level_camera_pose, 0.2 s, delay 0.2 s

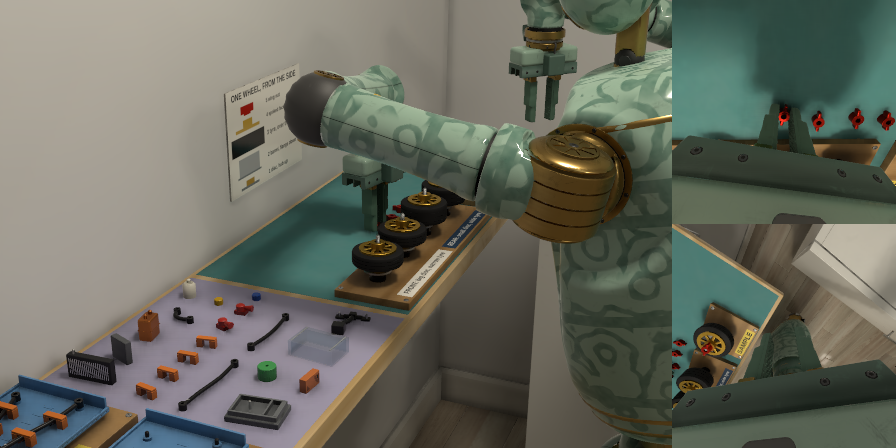R 360 428 1646, 0 100 0, 94 0 35, 29. L 55 544 1420, 1 100 0, 62 0 78, 14. Camera 558, -1 36 93, 100 1 0
R590607662500600500594500535029 L514636605501600500562500578014

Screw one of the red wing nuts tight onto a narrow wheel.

L515624603501600500567500574008
